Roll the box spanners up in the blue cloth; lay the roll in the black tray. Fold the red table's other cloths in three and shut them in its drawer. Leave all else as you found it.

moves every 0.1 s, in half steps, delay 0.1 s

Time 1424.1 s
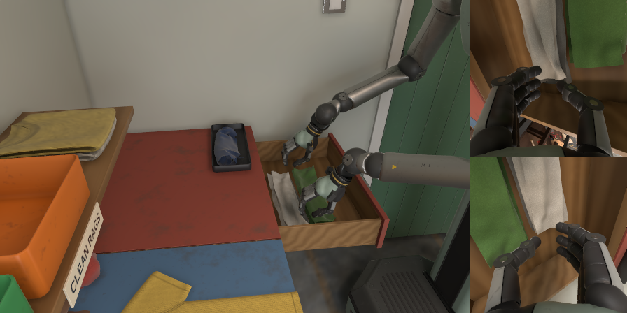C533 R554688534451587501413451501026t500477645i523521647m500521647r477521647e663605560 L560688463453587511585548481027t500523645i523479647m500479647r477479646e641605391

R504482499501500502500 L503484497
Rr500501500 L504490499e494496494
hold
hold
hold
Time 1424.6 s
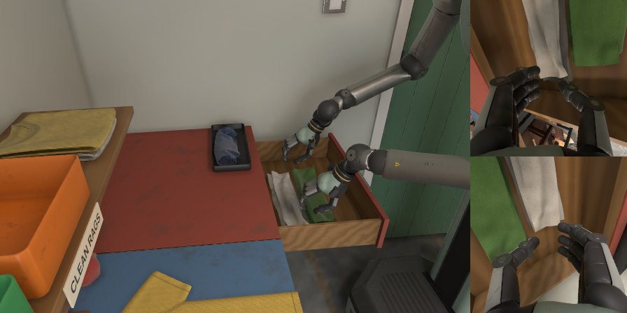C533 R554685534450587501413450501030t500475645i523523647m500523647r477523647e664604560 L560685463452587511585550481029t500524645i523478647m500477647r477477647e640604389

hold
R506488494 L505486496501500502500i500499500r500499500
R512478490501500502500m500501500r500501500 L508472493501500504500t500501500m500499500
R512470486501502502500 L510460491502500506500
R515466483501502502500t500499500i500501500 L512454490502500508500i500499500r500499500
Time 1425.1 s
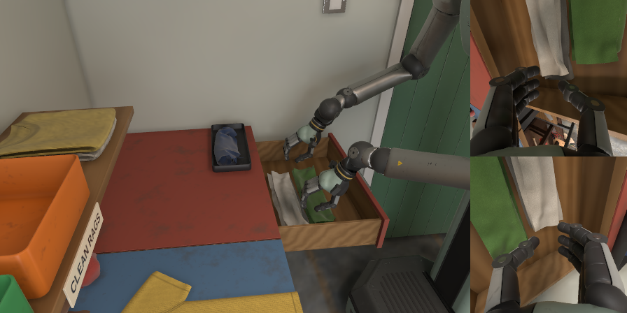C533 R555683533450586501414450501030t500475645i523523647m500523647r477523647e665604561 L561681462450586511584551481030t500525645i523477647m500477647r477477647e641604387

R517462480499502504500 L513448489500500508500t500501500m500499500
R517460480r500501500 L513444488501500510500t500501500i500499500r500499500
R519460479501502502500t500499500i500501500m500501500e514494510 L513442488503500510500t500501500i500499500m500499500r500499500
R519458479501502504500 L515442487502500508500t500501500
R519458479t500499500i500501500r500501500 L515444483500500508500t500502500i500499500m500499500r500499500
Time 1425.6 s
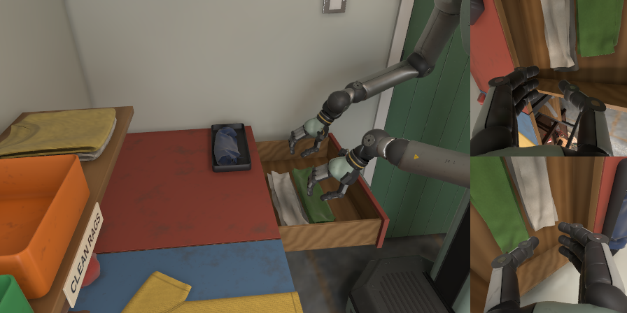C533 R560671527447585502415447503032t500474645i523524647m500524647r477524647e671603564 L565665459443581513579558482033t500526645i523476647m500476647r477476647e643602376

R521460479499502503500 L514446477501500510500t500501500
R523464478t500499500i500501500m500501500r500501500 L513454469500500508500t500502500i500498500m500498500r500498500
R528472476501502502500 L513460460500500506500t500501500i500499500m500499500r500499500e504476453
R533480479501500504500t500498500i500502500m500502500r500501500 L512466452500500506500t500502500i500498500m500498500r500498500e507474450
R540486479t500499500i500501500m500501500 L513468448500498508500t500501500i500499500r500499500
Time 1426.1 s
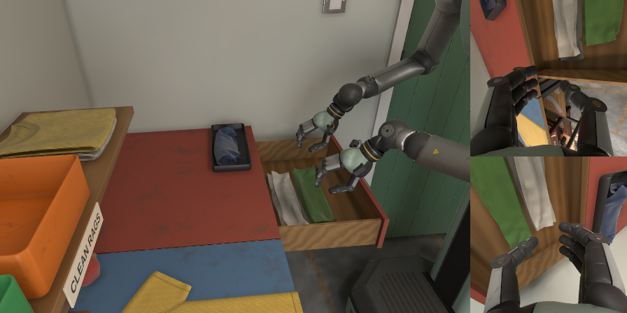C533 R566663522445584503416445504035t500473645i523526647m500526647r477525647e675600567 L568653450438577514575564483036t500528645i523474647m500474647r477474647e645596363

R543492478t500498500i500502500m500502500r500502500 L513470448502498508500t500503500i500497500m500497500r500497500
R543494478499498503500t500499500i500501500m500501500r500501500 L513468448502500506500t500501500i500499500m500499500r500499500
R545496477499498504500t500498500i500502500m500502500r500502500 L513470448500500506500t500503500i500497500m500498500r500497500
R545496477t500499500i500500499m500501500r500501500 L513468448500500506500t500501500i500499500m500499500r500499500
R546496479t500498500i500502500m500502500r500502500 L513470448500500506500t500503500i500497500m500497500r500497500
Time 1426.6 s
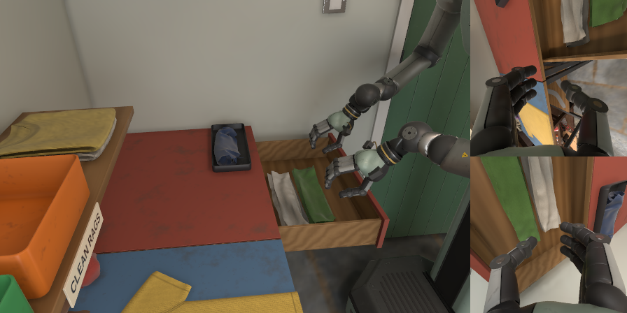C533 R578661516443582501418443503039t500471645i523527647m500528647r477527647e678596572 L571644436433573514571569484041t500530645i523471647m500472647r477471647e651588349

R546496479501498502500t500499500i500501500m500501500r500501500 L513470448500500506500t500501500i500499500m500499500r500499500
R546496479t500498500i500502500m500502500r500502500e502494508 L513470448500500506500t500503500i500497500m500497500r500497500
R544496480501498502500i500501500m500501500r500501500e503498503 L511470448500498506500t500501500i500499500m500499500r500499500
R541498483t500498500i500502500m500502500r500502500e509502495 L510472453500498506500t500503500i500498500m500497500r500498500
R537498484501500502500i500501500m500500499r500501500e512504490 L510474459500500506500t500501500i500499500m500499500r500499500
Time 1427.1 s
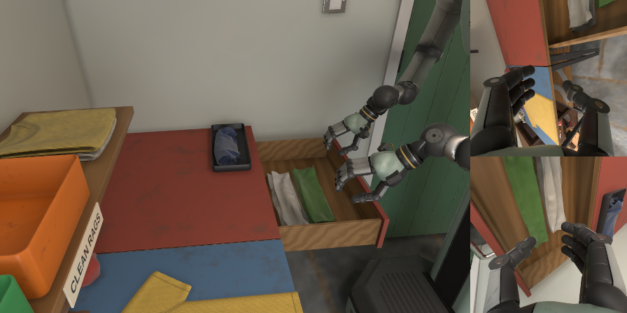C533 R588661511442582501418442501042t500470645i523529647m500529647r477529647e680595573 L573637423429569514567572484045t500532645i523469647m500469647r477469647e656580340

R531496486501500502500i500502500m500501500 L509478463502500506500t500502500i500498500m500498500r500498500
R526498490501500502500i500501500m500501500 L507482470
R515498495 L506490486
hold
hold
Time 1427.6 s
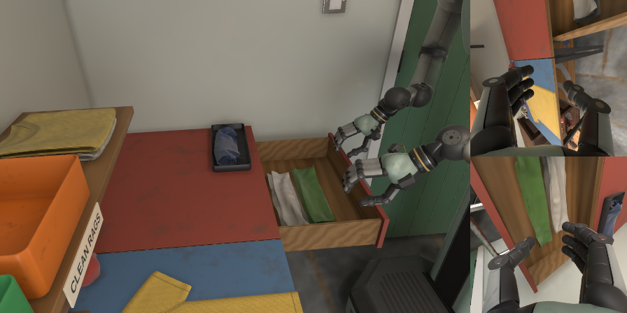C533 R595660508441581501419441501044t500469645i523530647m500530647r477530647e683596571 L575633416427567514565574485049t500534645i523467647m500467647r477467647e661573333

hold
L502498499
hold
R502500499
Re522506485
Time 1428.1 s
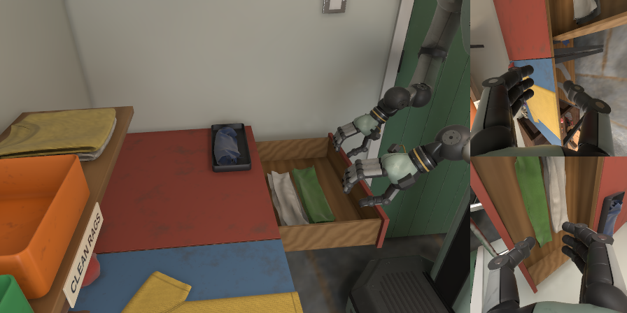C533 R595660508441581501419441501044t500469645i523530647m500530647r477530647e683596571 L575633416427567514565574485049t500534645i523467647m500467647r477467647e661572333

Re546508467
Re555508455
Re556508451
R503498501e555508447
Re537506459
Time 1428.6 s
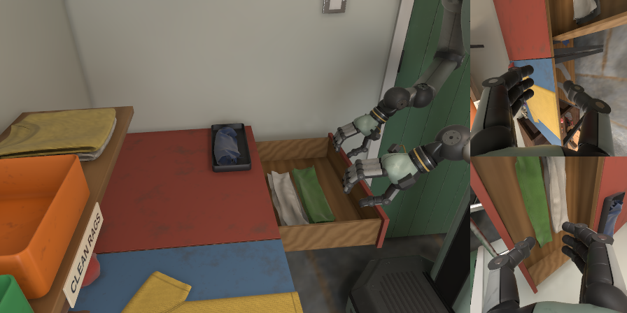C533 R595660508441581501419441501044t500469645i523530647m500530647r477530647e694598562 L575633415427567514565574485049t500534645i523467647m500467647r477467647e661572333

hold
hold
hold
hold
R504500501 L503498501
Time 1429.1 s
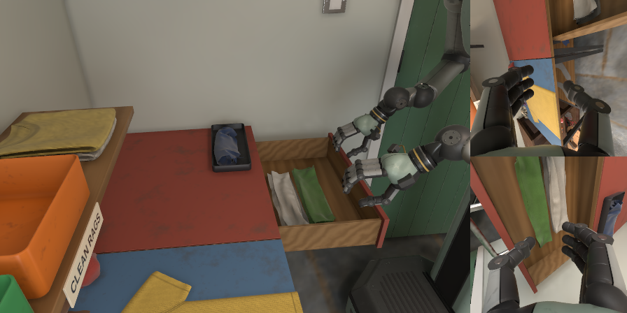C533 R594660508441581501419441501044t500469645i523530647m500530647r477530647e698598557 L575633416427567514565574485049t500534645i523467647m500467647r477467647e661572333

R513502502501498502500
R525504505m500499500
R533506506499498504500
R540508506i500499500
R546510506499498504500
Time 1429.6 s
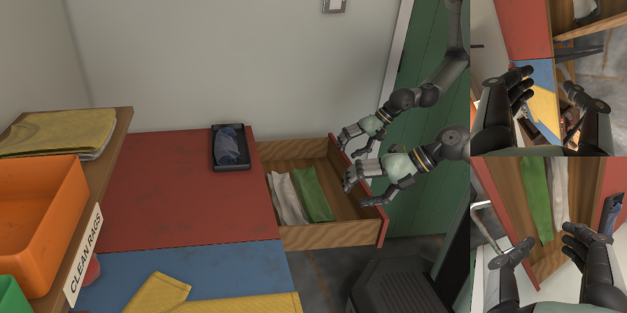C533 R601662509439580500420439500043t500469645i523530647m500530647r477530647e703594560 L575633416427567514565574485049t500534645i523467647m500467647r477467647e661572333

R549510508500498506500t500501500m500499500r500499500
R550510507500498506500i500499500
R550510507500496506500
R550510507i500499500
R551512509499498504500t500501500r500499500
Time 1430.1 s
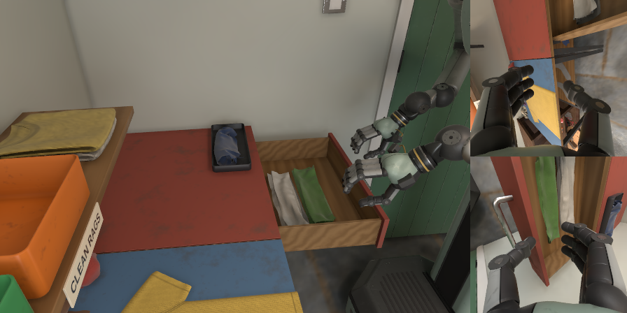C533 R613664510436577498423436498042t500469645i523529647m500529647r477529647e710588564 L575633416427567514565574485049t500534645i523467647m500467647r477467647e661573333

R547516508500498506500i500499500m500499500
R542520506500496506500
R533528504500496508500t500501500i500499500r500499500
R525536505501498510500
R520544502499498511500t500501500i500499500m500499500
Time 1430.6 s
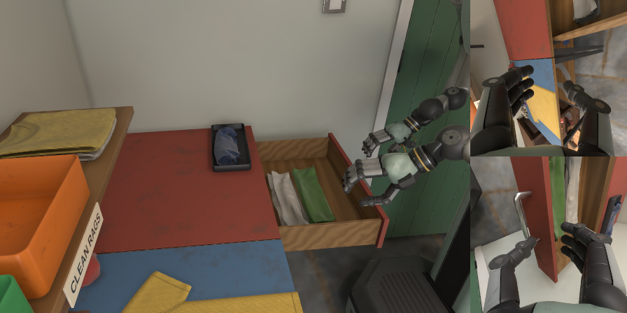C533 R623670512431572497428431496040t500470645i523528647m500528647r477528647e714582567 L575633416427567514565574485049t500534645i523467647m500467647r477467647e661572333

R515548502499498511500t500502500i500499500m500498500r500499500
R515550502499498511500i500499500
R513548502499498509500i500499500r500499500
R511544503499498509500i500499500
R511540503499498509500
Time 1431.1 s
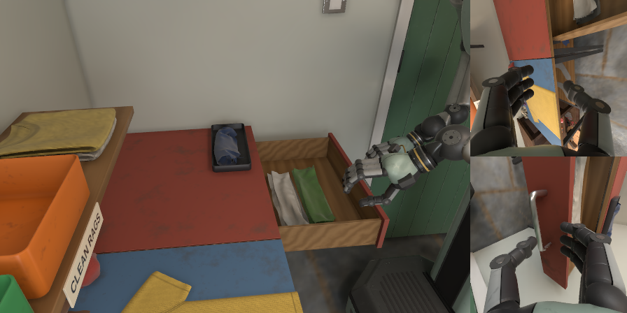C533 R628684512424565495435424496037t500472645i523527647m500526647r477527647e714586562 L575633416427567514565574485049t500534645i523467647m500467647r477467647e661572333

R511534501500498508500
R509526501
R504514501499498503500
hold
R501500502500500500500
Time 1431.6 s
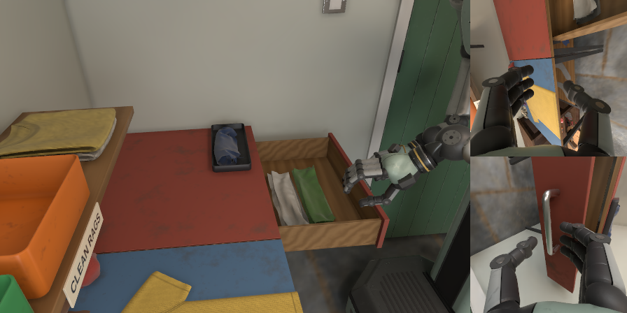C533 R629690512421561493439421495037t500472645i523527647m500526647r477527647e713589559 L575633415427567514565574485049t500534645i523467647m500467647r477467647e661572333

hold
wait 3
R501500502
R499502503
hold
hold
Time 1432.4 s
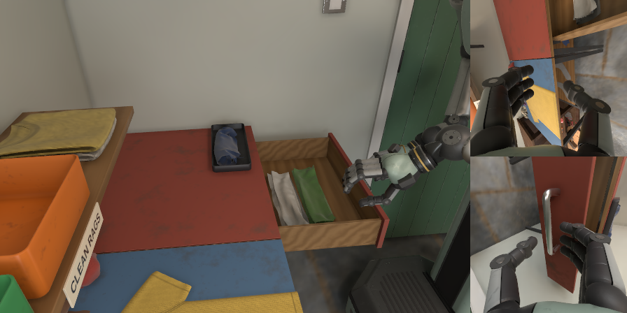C533 R629690513421561493439421495037t500472645i523527647m500526647r477527647e713589559 L575633416427567514565574485049t500534645i523467647m500467647r477467647e661573333

hold
R496504499t500501500i500499500m500499500r500498500
R489508499t500502500i500498500m500498500
R485510500t500504499r500498499
R484512501t500508498i500496499m500496499r500496499
R481514500t500502500i500498500m500498500r500498500
